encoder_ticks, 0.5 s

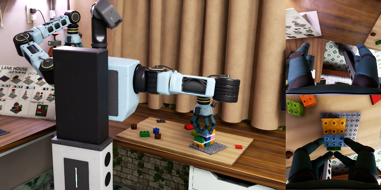R joints 88 100 -100 129 -98 81 -32, 325 -388 839, -1 -1 -100, -46 -89 1, 47, tips 19 -30 131, 19 33 131, -19 8 126, -19 -8 126. L joints 126 62 -100 90 107 -112 120, 453 349 1105, 0 0 -100, 0 -100 0, 112, tips 19 66 131, 19 -66 131, -19 -66 131, -19 66 131. Torso joints 631. Base. Camera -1283 -651 1453, 91 32 -27, 33 -94 1
3050,3182,907,3519,933,2969,1679,47,19,-30,131,19,33,131,-19,8,126,-19,-8,126,3481,2756,914,3075,3269,773,3413,112,19,66,131,19,-66,131,-19,-66,131,-19,66,131,631,0,0,2048

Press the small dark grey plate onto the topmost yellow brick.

3121,3024,912,3439,1032,3030,1973,55,19,-36,131,19,36,131,-19,34,130,-19,-35,131,3480,2756,914,3074,3269,774,3413,112,19,66,131,19,-66,131,-19,-66,131,-19,66,131,631,0,0,2048
